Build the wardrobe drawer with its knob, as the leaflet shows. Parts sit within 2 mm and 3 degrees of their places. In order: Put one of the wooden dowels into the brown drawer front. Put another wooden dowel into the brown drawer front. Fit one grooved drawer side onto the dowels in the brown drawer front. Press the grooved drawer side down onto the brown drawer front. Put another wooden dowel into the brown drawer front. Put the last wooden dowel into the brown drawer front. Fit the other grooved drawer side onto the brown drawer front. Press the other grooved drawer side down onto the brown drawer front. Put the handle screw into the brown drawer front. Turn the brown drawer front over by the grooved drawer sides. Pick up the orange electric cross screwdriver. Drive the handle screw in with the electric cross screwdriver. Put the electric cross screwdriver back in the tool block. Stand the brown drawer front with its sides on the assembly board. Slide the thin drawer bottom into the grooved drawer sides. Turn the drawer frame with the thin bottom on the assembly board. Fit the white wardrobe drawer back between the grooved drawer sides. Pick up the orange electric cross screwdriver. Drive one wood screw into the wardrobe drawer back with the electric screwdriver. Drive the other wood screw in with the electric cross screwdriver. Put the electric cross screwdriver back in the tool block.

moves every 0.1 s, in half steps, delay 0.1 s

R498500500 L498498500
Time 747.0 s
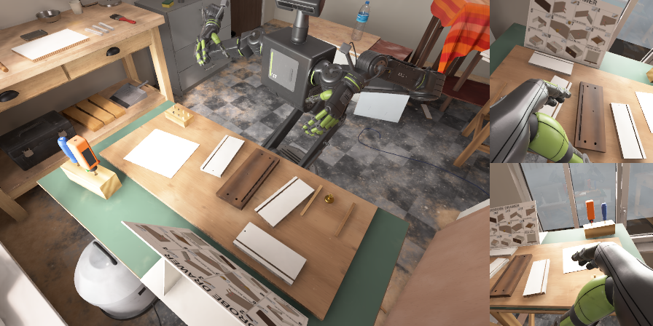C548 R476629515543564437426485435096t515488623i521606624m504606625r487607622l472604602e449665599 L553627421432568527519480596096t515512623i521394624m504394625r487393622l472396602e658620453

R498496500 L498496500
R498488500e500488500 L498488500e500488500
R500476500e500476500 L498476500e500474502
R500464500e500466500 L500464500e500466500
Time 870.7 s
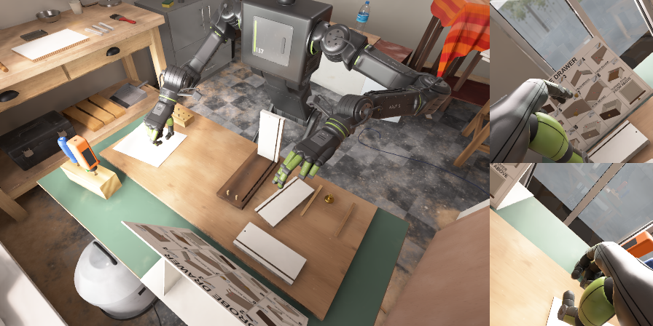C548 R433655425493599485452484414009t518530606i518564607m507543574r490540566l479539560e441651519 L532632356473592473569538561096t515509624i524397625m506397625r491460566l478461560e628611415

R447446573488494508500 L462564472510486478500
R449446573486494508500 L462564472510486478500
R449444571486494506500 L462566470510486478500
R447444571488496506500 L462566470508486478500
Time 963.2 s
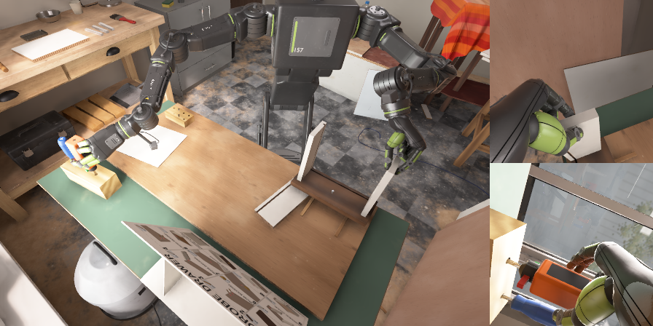C548 R381649397406534511488499401061t515509625i523585626m506585625r490540565l478539559e443604487 L602631369475590466419500559001t516465624i516442626m507455563r490457556l478458551e654606446

hold
hold
hold
Rr500500502
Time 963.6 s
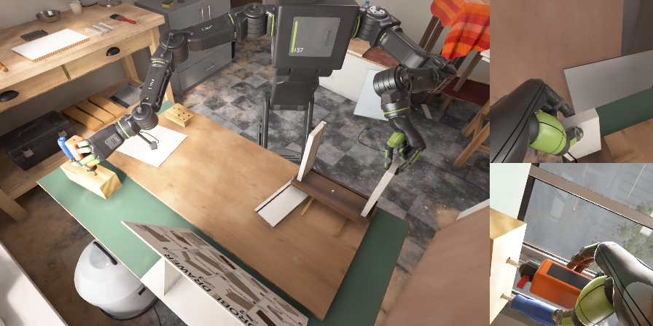C548 R381649397406533510489499401061t515509625i523585626m506585625r490540565l478539559e443604487 L602631369475590466419500559001t516465624i516442626m507455563r490457556l478458551e654606446

hold
hold
Rt500502500i500498500m500498500
Rt500505500i500496500m500495500r500500501
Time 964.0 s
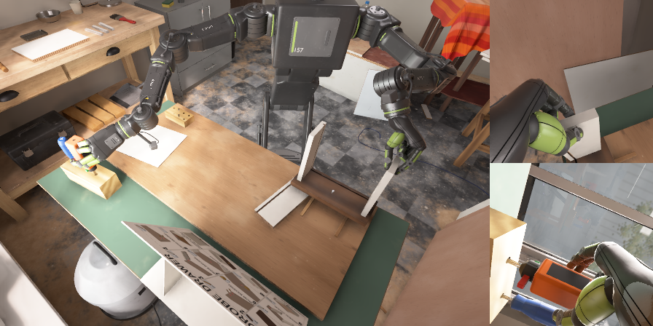C548 R381649397406533510488499401062t515508625i523585626m506585625r490540565l478539559e443604487 L602631369475590466419500559001t516465624i516442626m507455563r490457556l478458551e654606446

hold
Rt500504500i500496500m500495500
Rt500504500i500495500m500495500
Rt500504500m500495500
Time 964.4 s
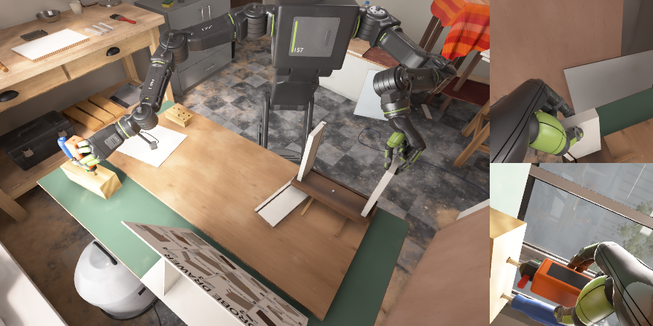C548 R380649397406533510488499401050t515514625i523579626m506579625r490540565l478539559e442604487 L602631369475590466419500559001t516465624i516442626m507455563r490457556l478458551e654606446

Rt500504500i500495500m500495500
Rt500504500i501495500m500495500
Rt500504500i500494500m500495500
Rt500504500i500500499m500500499
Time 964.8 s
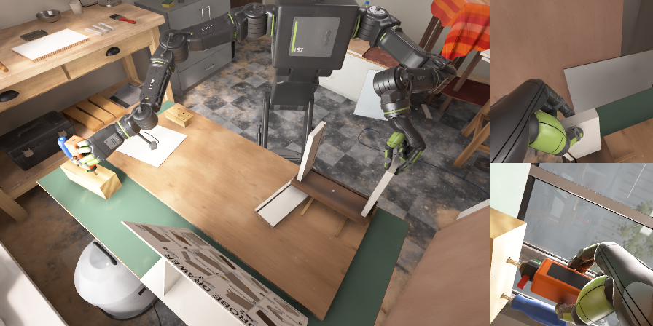C548 R380649397406533510489499401041t515518625i524575626m506574626r490540565l478539559e442604487 L602631369475590466419500559001t516465624i516442626m507455563r490457556l478458551e654606446

Rt501508499i499495499m500496499
Rt502521495i499489498m500490497r500501498l501500498
Rt503532490i499482496m499484495r500500497
Rt503533489i499482495m499483494l501500497
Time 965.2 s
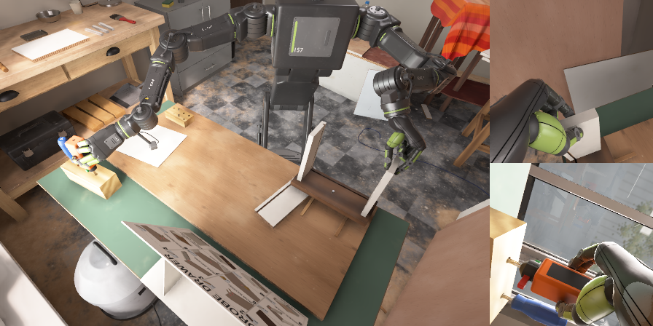C548 R380649397406533510488499401038t515520624i523574625m507573625r490541564l479539558e442604487 L602631369475590466419500559001t516465624i516442626m507455563r490457556l478458551e654606446

Rt503533489i498480495m499482494r500500497
R500494504l500500498
R500488504i498482496m500483495r500500497l500500498
R500476504m500484495r500500497l500501498
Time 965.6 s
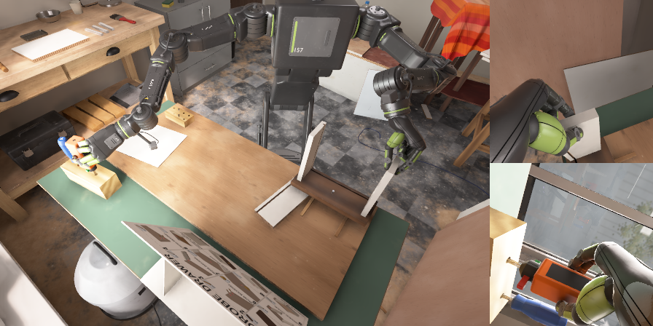C548 R380649397406534511489499401037t515520625i524572625m506572625r490541561l479540555e442604487 L602631369475590466419500559001t516465624i516442626m507455563r490457556l478458551e654606446

R500462506
R502448504t501534488r500501497l500501498
R504442504
R504436504
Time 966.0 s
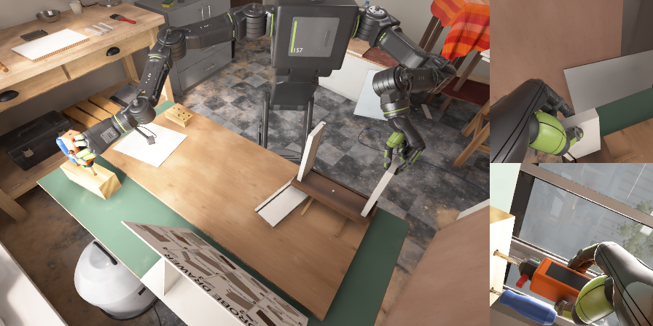C548 R380641398406534511488499401037t517520624i524573625m507572625r490541558l479541553e441602489 L602631369475591466419500559001t516465624i516442626m507455563r490457556l478458551e654606446

R506432502r499501498l500501498
R516432500500498498500
R532434500500492498500
R554434501500486500500
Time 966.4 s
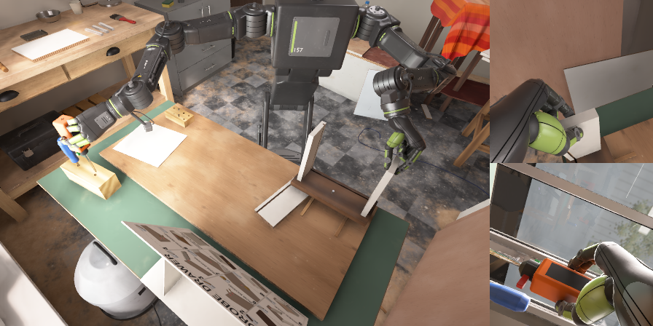C548 R382628397407535509490499400037t516520624i524573625m507572625r490542556l478542551e440598492 L602631369475590466419500559001t516465624i516442626m507455563r490457556l478458551e654606446

R572434499500482502500
R584436497500480502500
R588438497500480500500
R590438497500478500500e496482514 Le496502498
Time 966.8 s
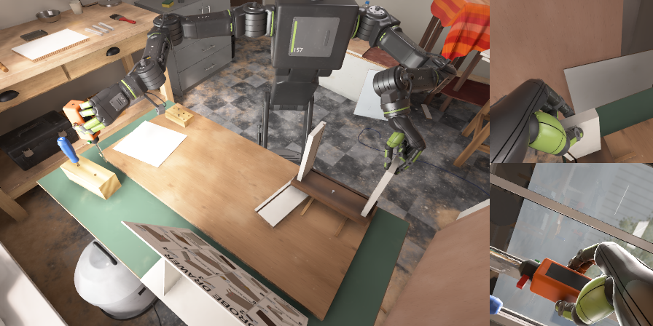C548 R400612396406534494506499400037t516520624i524573625m507572625r490542556l478542551e437594499 L602631369475590466419500559001t516465624i516442626m507455563r490457556l478458551e654606446

R588436497500478500500
R588436497500478500500
R588436497500478500500
R590442497500478500500
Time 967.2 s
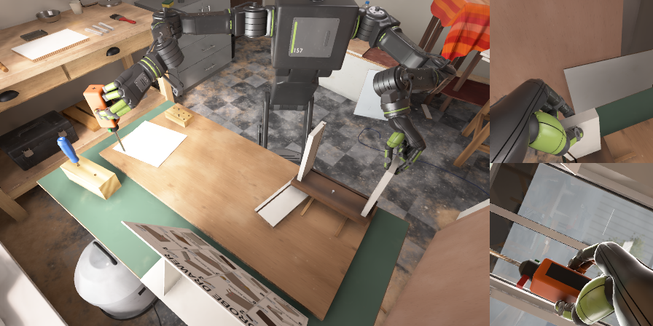C548 R419599395408533478523499403037t516520624i524573625m507572625r490542556l478542551e437591501 L602631369475590466419500559001t516465624i516442626m507455563r490457556l478458551e654606446

R594450495500476500500
R596462495500476500500
R600474495500476500500
R602484497500474502500e506490484
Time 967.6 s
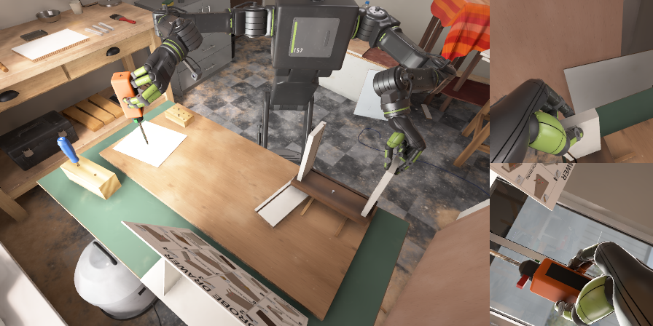C548 R437592393413533463539500408037t516520624i524573625m507572625r490542556l478542551e437590500 L602631369475590466419500559001t516465624i516442626m507455563r490457556l478458551e654606446

R604490497500472500500e506488484
R604490497500472500500e506490482
R604490495498474500500e508490476
R604494495500474500500t500534489r500501500
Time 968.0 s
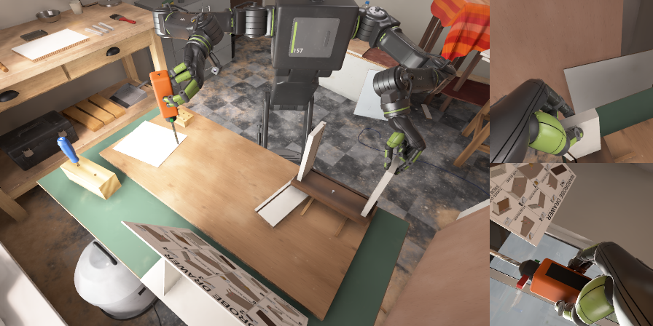C548 R460590392422532446557500418037t516520624i524573625m507572625r490542556l478542551e438588497 L602631369475590466419500559001t516465624i516442626m507455563r490457556l478458551e654606446

R606492495500472500500
R604492495500472502500
R602490497500474502500
R602490497500474500500
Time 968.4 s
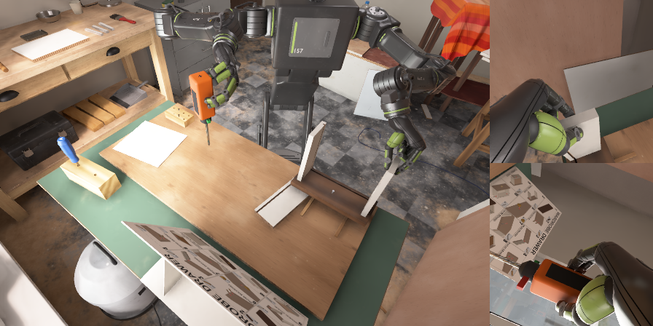C548 R483590389435532431573501431037t515520624i524573625m507572625r490543556l478542551e441586490 L602631369475590466419500559001t516465624i516442626m507455563r490457556l478458551e654606446

R602492495500472500500e524482460
R604492495500472500500
R604490497500472500500
R602492495500472502500
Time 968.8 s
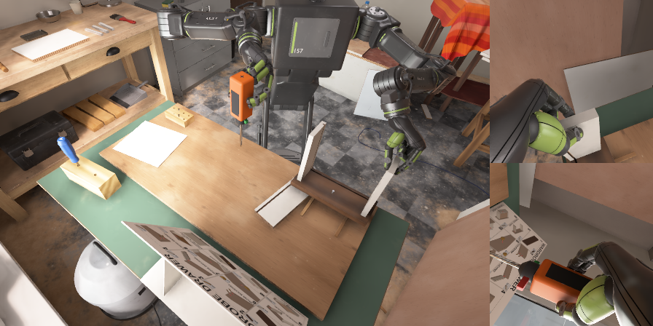C548 R506588388450532419585501448037t515520624i524572625m507572625r490543556l478542551e446583481 L602631369475590466419500559001t516465624i516442626m507455563r490457556l478458551e654606446

R600494495500474502500
R598502495500474500500
R596512495498474500500e537498458
R592528497498474500500
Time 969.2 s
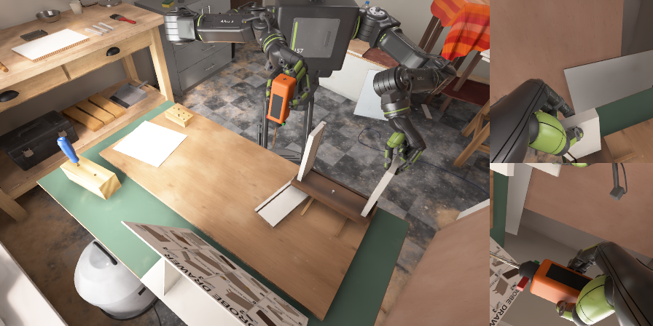C548 R529589386467532411594502466037t515520624i524572625m507572625r490543556l478542551e454581471 L602631369475590466419500559001t516465624i516442626m507455563r490457556l478458551e654606446

R590540497500476500500
R588550495500476502500
R586552495500476502500
R584550497500476500500
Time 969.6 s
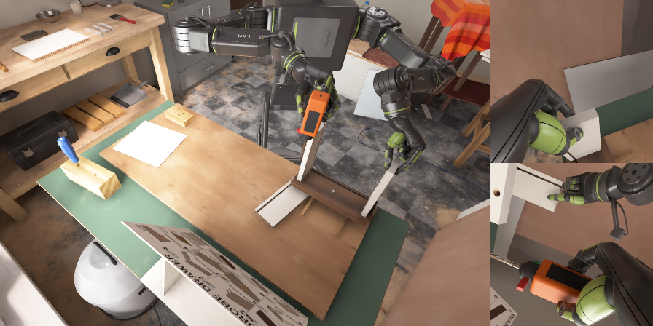C548 R549599384484532407599502484037t514520624i524572625m507572625r490543556l478542551e462585462 L602631369475590466419500559001t516465624i516442626m507455563r490457556l478458551e654606446

R586550497500476500500
R584550497500476500500t503534488e546528467
R584552497498476502500e550522469
R572550497498480502500e546528473
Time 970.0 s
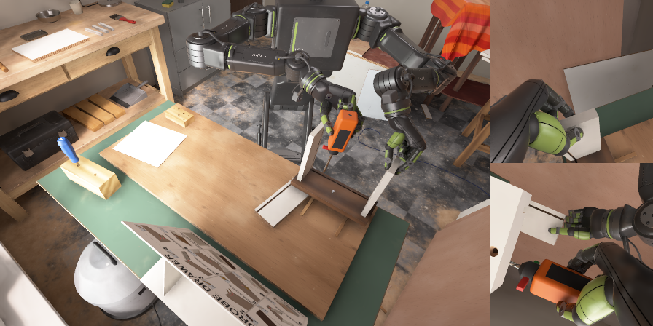C548 R569611382501532405600502502037t515520624i524572625m507572625r490543556l478542551e472591454 L602631369475590466419500559002t516465624i516442626m507455563r490457556l478458551e654606446

R556550499500484500500e538534480
R534542500500490500500
R514544502
R502532502500498500500
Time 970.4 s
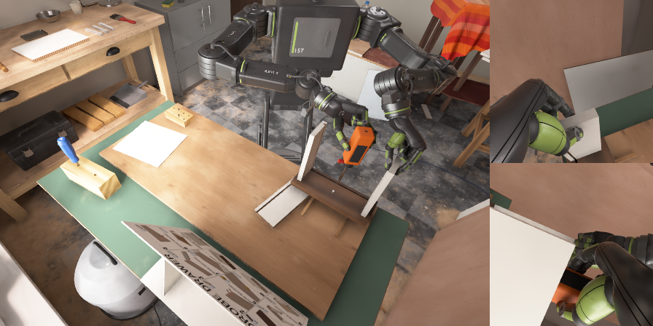C548 R580622381510532406599503512037t515520624i524572625m507572625r490543556l478542551e480598450 L602631369475590466419500559001t516465624i516442626m507455563r490457556l478458551e654606446

R498520504
R496508502
hold
hold
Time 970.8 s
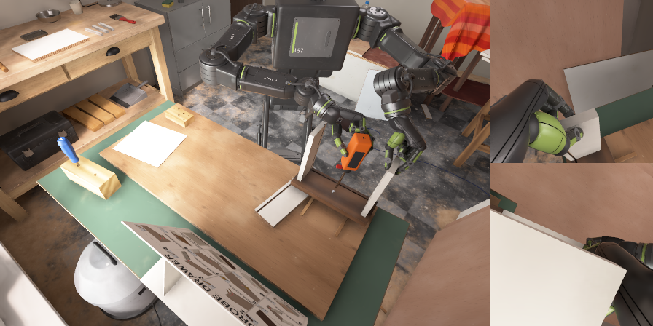C548 R580627381511532406599503512037t515520624i524572625m507572625r490543556l478542551e480603450 L602631369475590466419500559001t516465624i516442626m507455563r490457556l478458551e654606446

R500496504
hold
hold
R500500504
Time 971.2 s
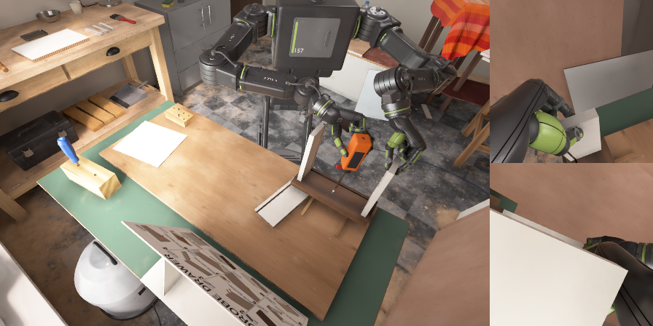C548 R580627381511532406599503512037t515520624i524572625m507572625r490543556l478542551e480603450 L602631369475590466419500559001t516465624i516442626m507455563r490457556l478458551e654606446

R500502506498500498500
R498508510
R498512512498500498500
R498512512
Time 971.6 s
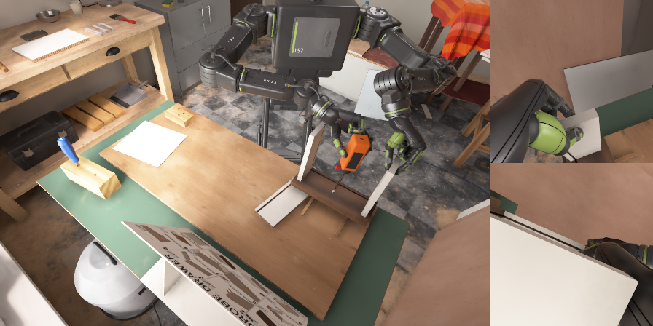C548 R580629382511531406599502512037t515520624i524572625m507572625r490543556l478542551e480606451 L602631369475590466419500559001t516465624i516442626m507455563r490457556l478458551e654606446

R500512512498500500500
R500508508496500500500
R500504506
hold
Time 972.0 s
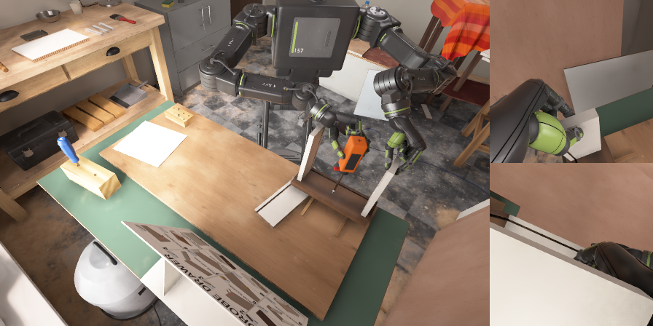C548 R580631384511529405599502512037t515520624i524572625m507572625r490543556l478542551e479609451 L602631369475590466419500559001t516465624i516442626m507455563r490457556l478458551e654606446

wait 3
R498498504
R496498506
Rt504534489m498484494
hold
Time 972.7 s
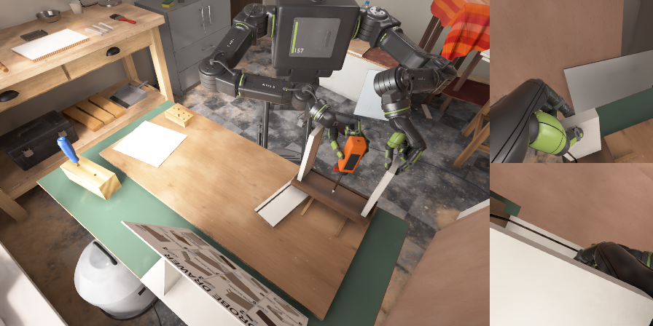C548 R579631384511529405599502512037t515520624i524572625m507572625r490543556l478542551e479610452 L602631369475590466419500559001t516465624i516442626m507455563r490457556l478458551e654606446

hold
R500494502500504498500
R502492502500508498500
R504488504498516498500 Lt507461478
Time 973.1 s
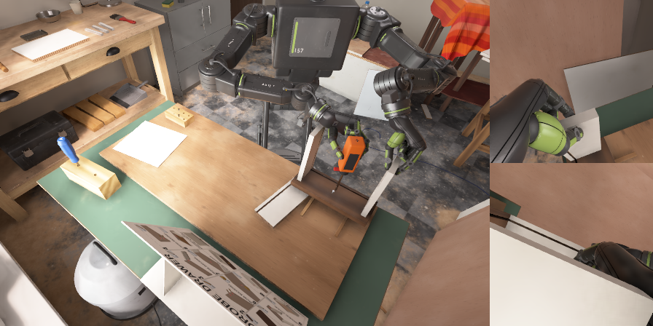C548 R579631384510529405599501511037t516520624i524573625m506571625r490543556l478542551e479611452 L602631369475590466419500559001t516465624i516442626m507455563r490457556l478458551e654606446

R504484506498522498500
R504488504498526500500
R506492502498528500500t501534489m500485495
R506496502498528498500
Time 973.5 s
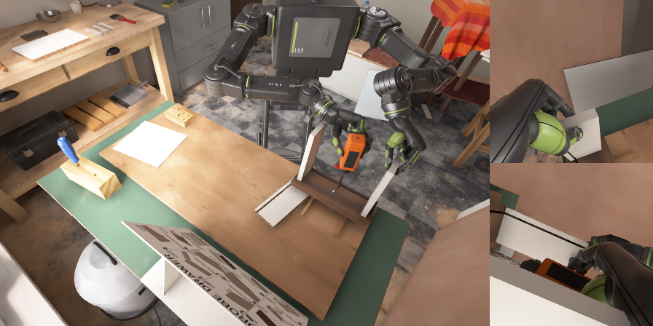C548 R579629384496529404600500496037t516520624i524573625m505571625r490543556l478542551e484614450 L602631369475590466419500559001t515465624i516442626m507455563r490457556l478458551e654606446

R504498502498528498500e544512489
R502502502498528500500
R502502502498526500500
R502502504500520498500
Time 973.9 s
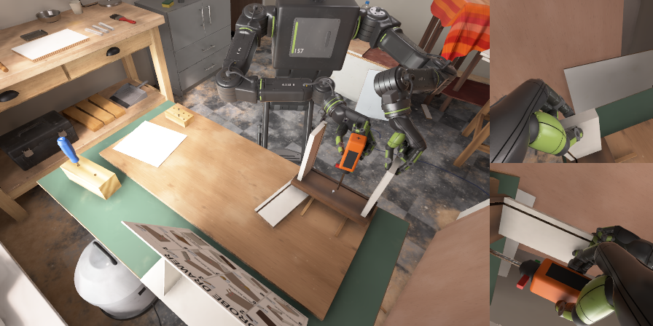C548 R580630384475528407597500474037t516520624i524573625m506571625r490543556l478542551e494618448 L602631369475590466419500559001t515465624i516442626m507455563r490457556l478458551e654606446

R500500504500512498500
R498498502
hold
hold
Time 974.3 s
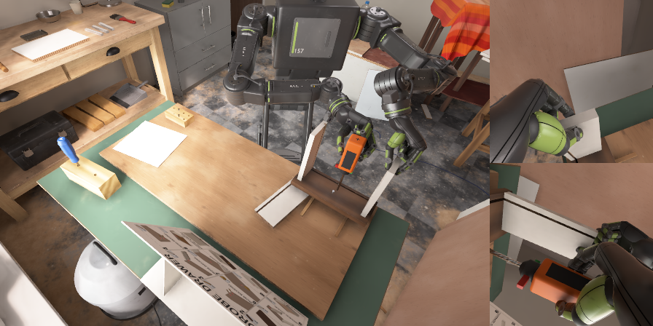C548 R580631384466528410594499465037t516520624i524573625m506571625r490543556l478542551e498620448 L602631369475590466419500559001t515465624i516442626m507455563r490457556l478458551e654606446

hold
R500498504500500502500
R498498506
R498498506500502504500t500534489
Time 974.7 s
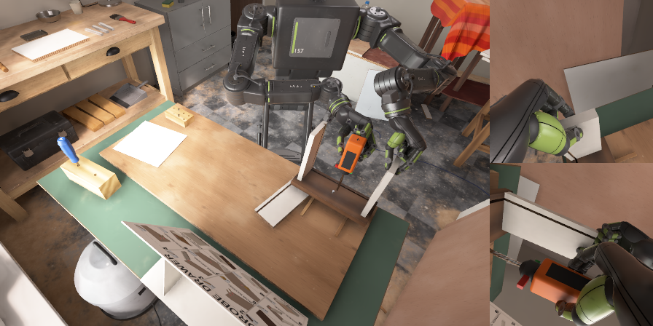C548 R580631384466528410594499465037t516520624i524573625m506571625r490543556l478542551e499620448 L602631369475590466419500559001t515465624i516442626m507455563r490457556l478458551e654606446

R498498508500502506500
R498498508
R498500506500500502500
R498500504500500502500
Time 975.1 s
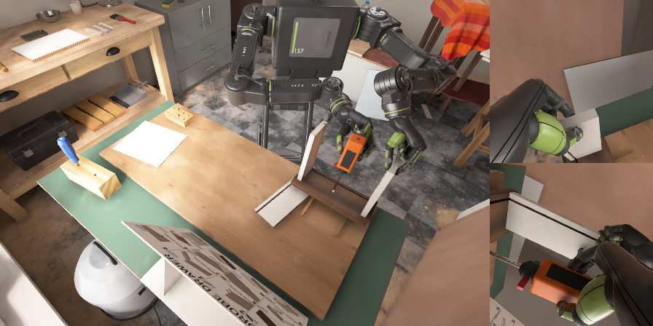C548 R580631385465527410593502464037t515520624i524572625m506572625r490543556l478542551e499619447 L602631369475590466419500559001t515465624i516442626m507455563r490457556l478458551e654606446

R498498502
hold
hold
hold
hold
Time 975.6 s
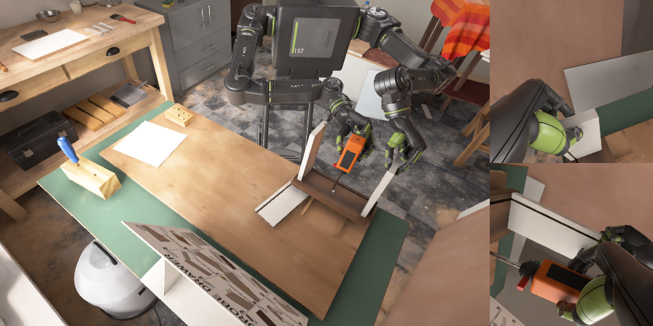C548 R579632385465527410593503464037t515520624i524572625m506572625r490543556l478542551e499619447 L602631369475590466419500559001t515465624i516442626m507455563r490457556l478458551e654606446

Rt503540485i498480495m499482493
Rt504545481i498477493m499479492
Rt504546480m499478491
hold
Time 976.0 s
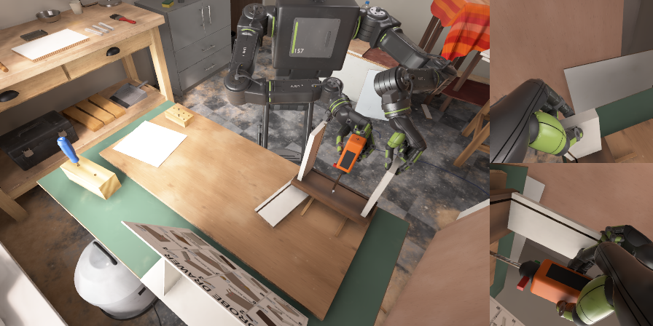C548 R579632385465527410593503464037t515520624i524572625m506572625r490543556l478542551e499619447 L602631369475590466419500559001t515465624i516442626m507455563r490457556l478458551e654606446

R500498504i497477493
R502498504
hold
R502496502
